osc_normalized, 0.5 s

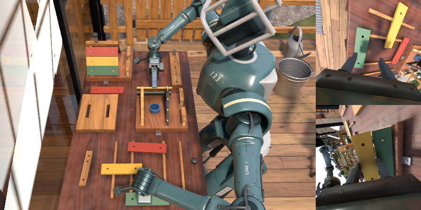R 326 -195 100, -1 85 -53, 1 -53 -85, 45. L 357 317 86, -1 -40 -92, -1 -92 40, 62. Base. Camera 337 874 1098, -2 -69 -72, -100 1 2

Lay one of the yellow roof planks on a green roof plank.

[0.000, 0.008, -0.009, 0.000, 0.000, 0.000, -0.09, 0.000, 0.000, 0.000, 0.000, 0.000, 0.000, -0.13, 0.000, 0.000, 0.000]
